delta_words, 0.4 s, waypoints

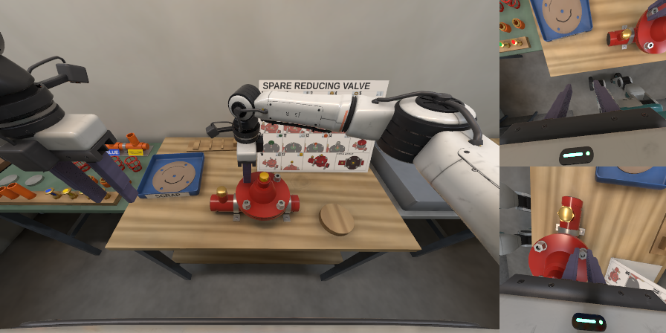R -9 436 349, 0 100 0, -3 0 100, 18. L -270 284 180, 0 100 0, 100 0 0, 55. Base. Head 0 48. Camera 561, 0 74 67, 100 0 0

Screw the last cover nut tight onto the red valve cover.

R left 1 near 1 cw 8 open 15 L right 0 tipaway 0 B500500500
